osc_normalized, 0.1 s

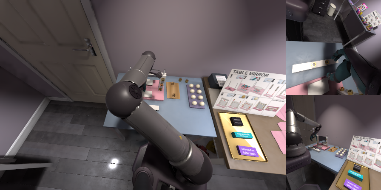R 351 329 161, 8 -10 -99, -92 38 -11, 52, tips 15 13 124, 23 80 125, 7 81 126, -10 40 66, -21 39 60. Base. Camera 6 181 745, 49 19 -85, 36 -93 0

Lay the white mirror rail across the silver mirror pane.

[-0.032, -0.013, -0.083, 0.031, 0.021, 0.214, -0.08, 0.000, 0.000, 0.000, 0.000, 0.000, 0.000, 0.000, 0.000, 0.000, 0.000, 0.000, 0.000, 0.000, 0.000, 0.000, 0.000, 0.000, 0.000]
